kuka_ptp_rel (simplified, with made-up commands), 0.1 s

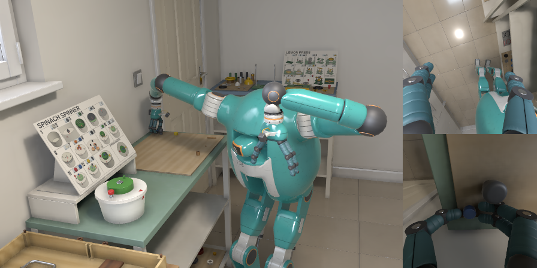R joints 120 110 125 58 53 62 29, -84 -801 10, 1 -8 -100, 93 36 -1, 27, tips 0 -23 130, 12 21 130, -12 21 130. L joints 110 87 -57 117 -64 105 -28, 390 260 234, 0 0 -100, 0 -100 0, 126, tips 0 75 145, 12 -74 147, -12 -74 147. Torso joints 433. Base. Camera 1445 889 775, -71 -62 -33, -65 76 -5

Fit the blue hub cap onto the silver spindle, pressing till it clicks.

R: PTP_REL {A1 -0.02, A2 0.00, A3 -0.03, A4 0.07, A5 0.08, A6 -0.01, A7 -0.10}
R: GRIP(20.0)
R: SET_thumb({thumb_x 0.0, thumb_y 5.9, thumb_z 0.0})
R: SET_index({index_x 0.0, index_y -4.1, index_z -0.2})
R: SET_middle({middle_x 0.0, middle_y -3.6, middle_z 0.1})
